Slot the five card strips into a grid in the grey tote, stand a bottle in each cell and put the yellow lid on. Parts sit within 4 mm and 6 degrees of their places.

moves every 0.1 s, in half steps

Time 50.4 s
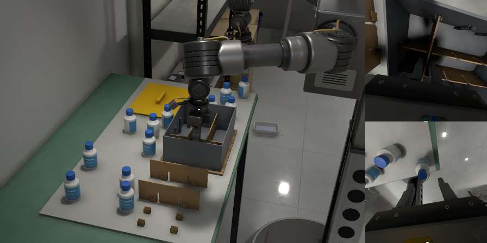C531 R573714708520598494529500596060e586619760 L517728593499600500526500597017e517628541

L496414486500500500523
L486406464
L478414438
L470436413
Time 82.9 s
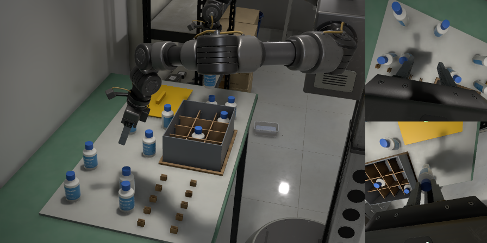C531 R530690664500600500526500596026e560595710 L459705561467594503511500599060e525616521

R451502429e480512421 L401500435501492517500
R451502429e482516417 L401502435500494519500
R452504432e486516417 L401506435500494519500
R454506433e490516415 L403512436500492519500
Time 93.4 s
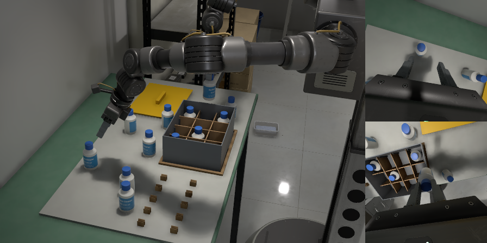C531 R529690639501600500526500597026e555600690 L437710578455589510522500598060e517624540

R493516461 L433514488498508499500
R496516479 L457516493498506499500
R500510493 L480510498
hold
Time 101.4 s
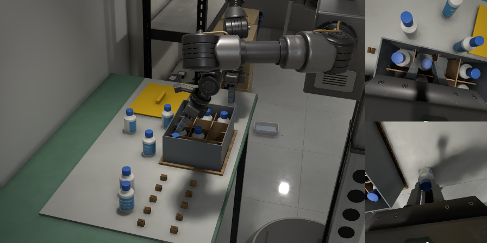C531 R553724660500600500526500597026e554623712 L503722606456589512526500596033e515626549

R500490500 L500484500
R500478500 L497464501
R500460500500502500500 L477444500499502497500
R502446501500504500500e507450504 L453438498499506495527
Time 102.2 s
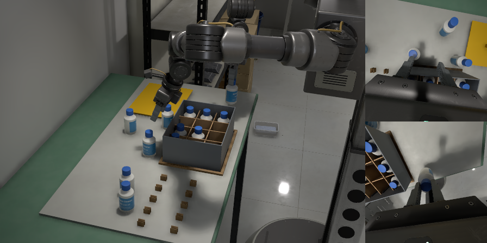C531 R552704659500600501535500593026e557607713 L483709605465593513536500593060e517617542

R481412473498522499500 L380500494493520484500
R472428458500522500500 L383502494494520487500
R464460444500520500500 L388510492492520486500
R461492440500518500500 L394514491494518487500
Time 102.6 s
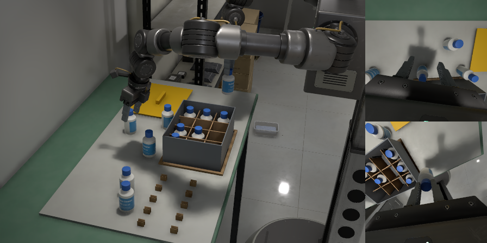C531 R546690650500600500550500586026e558597707 L457710603479597513550499587060e515619554

R471516455500512500500 L420518494493514491500
R484522476500508500500 L450518498496508495500
R497514494 L480514502497504498500
R503504499
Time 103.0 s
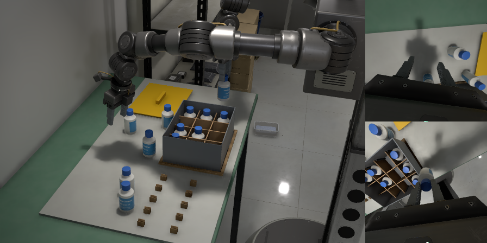C531 R543693646501600500555499584026e556600700 L448713603484598512555499584060e515626570

hold
hold
L499500497
hold
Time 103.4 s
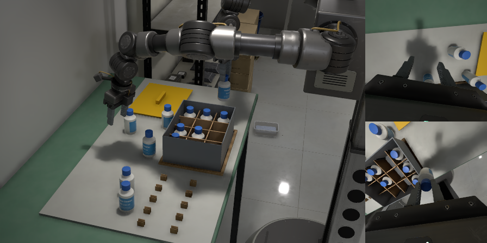C531 R543693646501600500555499584026e556601701 L448713602483598511555500584060e515626570

B500500501
B500500509
B501500525
L500500496 B501500544
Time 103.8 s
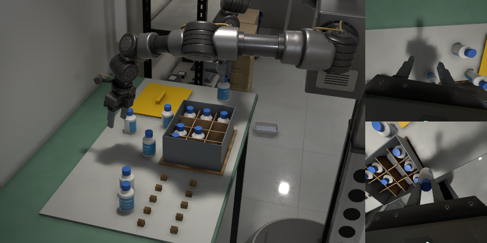C531 R542693642500600500551500586026e554601698 L449713595483598510551500586060e516626567

R498500492 L499502490 B501500558
B501500566
B502500568
B502500563
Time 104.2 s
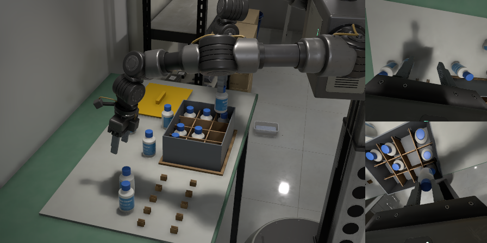C531 R539693621501600501534499594026e541601680 L456714557481598507534499594060e527626544

B501500553
B500500536
R500498504 L500498504 B500500518
hold
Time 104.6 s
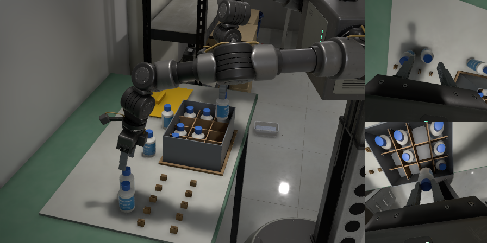C531 R539693612500600501525499597026e534601668 L462713541481598506525499597060e536626531

R500498507 L498500508
hold
hold
hold
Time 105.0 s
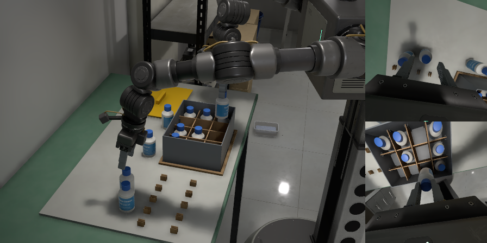C531 R539693613500600500525500597026e534601669 L462714542481598505525500597060e536626532

hold
hold
hold
hold
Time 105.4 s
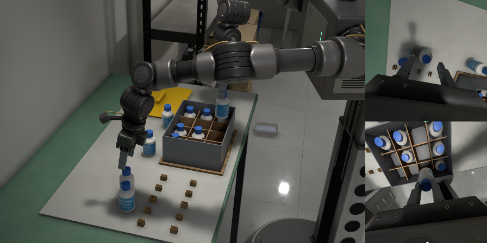C531 R539693613500600500525500597026e534600669 L462714542481598505525500597060e536626532

hold
hold
R500512500 L500504500500500500489
R501528503 L498510503
R501554503 L500518504
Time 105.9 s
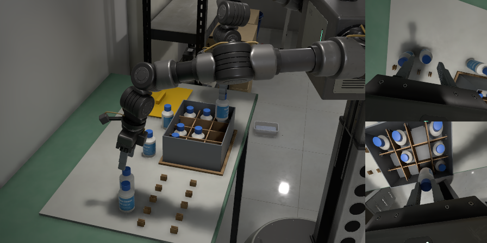C531 R539696613500600500525499597026e534602669 L462714542481598506525500597053e536627533

R499574502499502502500 L498524503499502502500
R500590500 L499526502
R500594500 L500526500
R503582499 L500524500
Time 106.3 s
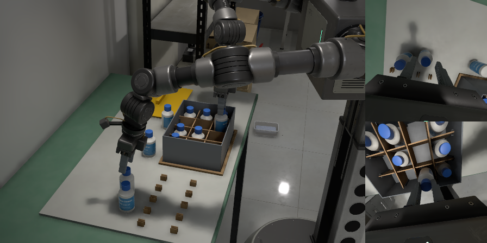C531 R539712613500600500526500597026e531615666 L462719542480598505526500597049e535630534

R502564501 L500524500
R502542501 L502516501
R500526500
R500512500 L500502500
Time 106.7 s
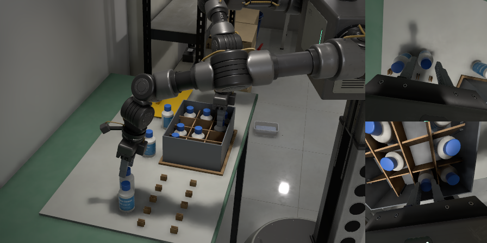C531 R539722613500600500526500597026e530623665 L462723542480598505526500596049e535633534

R500508500500500500510 L501504498500498500469e498512503
R500504500500500500507 L502506501e501514503
Re502496497 L502504501500500500500
L500502500
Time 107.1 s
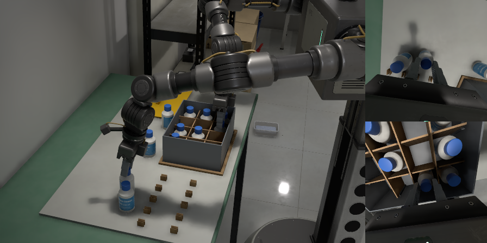C531 R539724613500600500526500597033e530624665 L462724543480598505526500597026e535635535

R500500500
hold
hold
hold
hold
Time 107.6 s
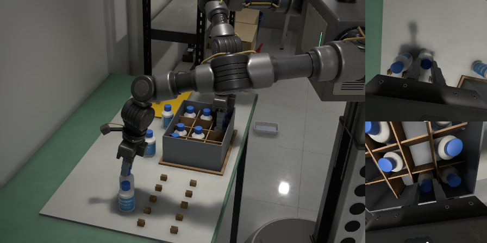C531 R539724613500600500526500597033e531623665 L462724542480598505526500597026e535635534

hold
hold
R501500498 L501500498
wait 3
R500490500 L500486500
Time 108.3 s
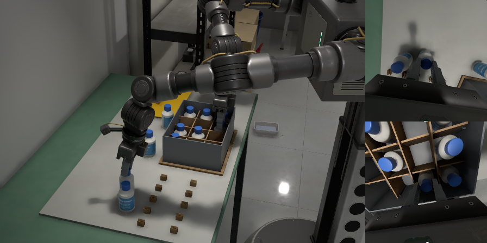C531 R539724613500600500526500597033e531623665 L462724542480598505526500597026e535635534

R502480501 L502472501
R502464501 L502448501
R498452503 L507430504
R476450514 L514410511
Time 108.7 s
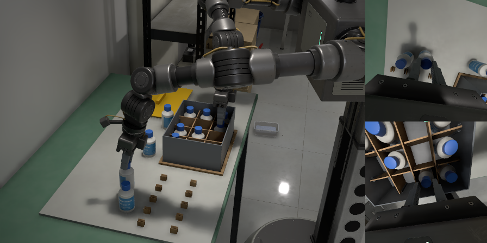C531 R539719613500600500526500597033e531619666 L462717542480598505526500597026e536629531

R456456527500500500527e498462531 L525400521
R437472540e496466542 L540404535
R430482544e496478542 L553412548
R427494545 L569436557
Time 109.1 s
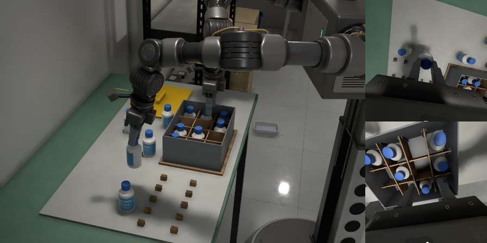C531 R528711620500600500526500597060e530613673 L469697548479598505526501597026e540613524

R427492545 L576448564
R425496544 L585468569
R428498543 L586482571
R428500543 L586492574
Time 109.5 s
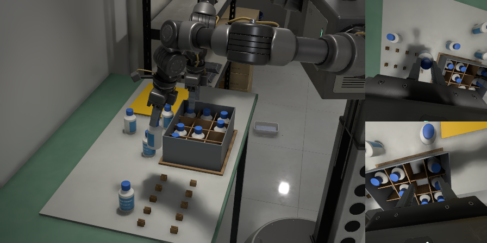C531 R513710628500600500526500597060e530612680 L485689561479598505526501597026e543607518

R427502545 L588498575
R427504545 L591502574e497490512
R429506542 L589506573e493490524
R438510538 L584510570e490494529
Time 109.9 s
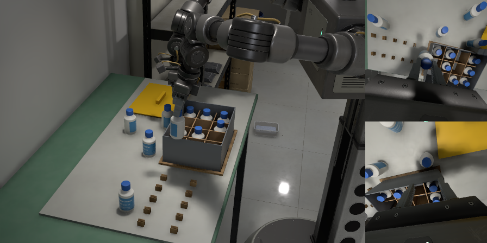C531 R499711637500600500526500597060e530614683 L503689576479598505526501597026e543605520

R449512531 L572512563e489490538
R465514519 L554516546e493482535
R480512511 L536516530e495486525
R492508505 L518512513
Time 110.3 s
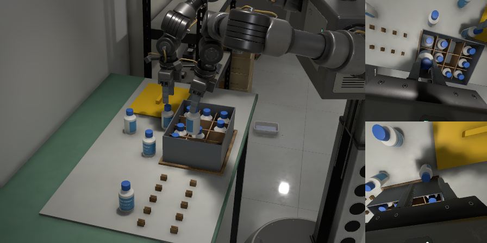C531 R491714642500600500526500597060e529616682 L514692585480598505526500597026e541602527

hold
L501500498
hold
hold
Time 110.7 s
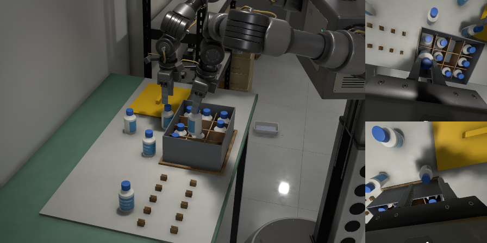C531 R491714642500600500526500597060e529617683 L515693586480598505526500597026e541603527

R500504500500498500488 L502512501
R500510500 L502528501
R501520498 L502554501
R500524500 L500574500
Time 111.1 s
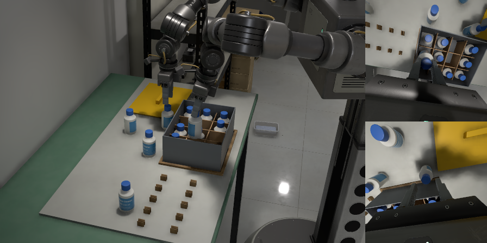C531 R491716642500600500525500597048e529618682 L515698586480598505526500597026e540607528

R500528500 L500590500502500501500
R499526502 L500594500
R500524500 L500580500e490556508
R500522500 L502564501
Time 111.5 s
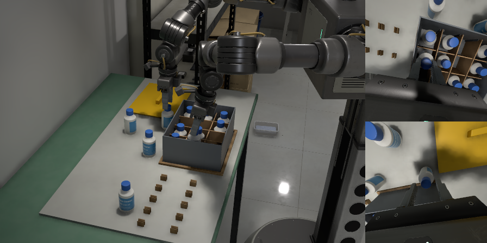C531 R491720642500600500525500597048e529622681 L515714586480598506526500597026e537620529

R502516501 L502540501
L501526498
R501502498 L500512500
R501504498500500500469 L502508501500500500510
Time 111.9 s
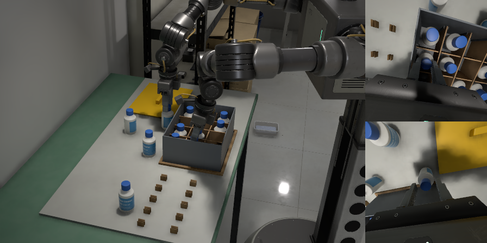C531 R491723642500600500525500597048e528623681 L515722586480598506526500597026e537624529

L500502500500500500507
R500504500 L500502500
hold
hold
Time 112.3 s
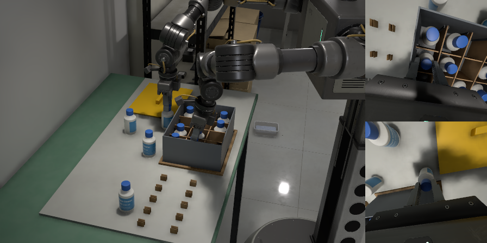C531 R491724642500600500525500597026e528624681 L515723586480598506526500597033e537625530

R502500501
hold
hold
hold
hold
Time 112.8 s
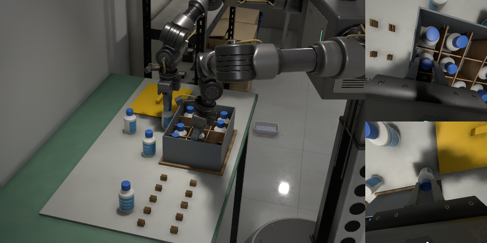C531 R491724642500600500525500597026e528624681 L515723586480598506526500597033e537625530

R500494500 L500486500
R500486500 L498468499
R500474500 L493442491
R500464500 L486428480500500500527
